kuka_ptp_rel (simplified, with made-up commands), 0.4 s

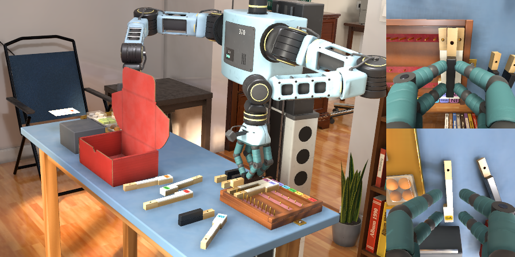R joints 94 40 -105 107 -91 77 146, 440 -131 85, 0 0 -100, -19 98 0, 22, tips 19 -19 131, 19 19 131, -19 19 131, -19 -19 131. L joints 109 111 -120 130 -103 86 -57, 296 418 79, 0 0 -100, 19 -98 0, 7, tips 19 12 130, 19 -11 130, -19 -12 130, -19 11 131. Torso joints 681. Base. Camera 975 1488 595, -41 -86 -31, -91 42 3

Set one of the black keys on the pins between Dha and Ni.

R: PTP_REL {A1 0.02, A2 0.03, A3 0.00, A4 0.07, A5 -0.01, A6 0.00, A7 0.04}
R: GRIP(21.8)
L: PTP_REL {A1 -0.79, A2 -2.99, A3 -1.68, A4 -2.69, A5 1.38, A6 -1.12, A7 1.42}
L: GRIP(0.0)
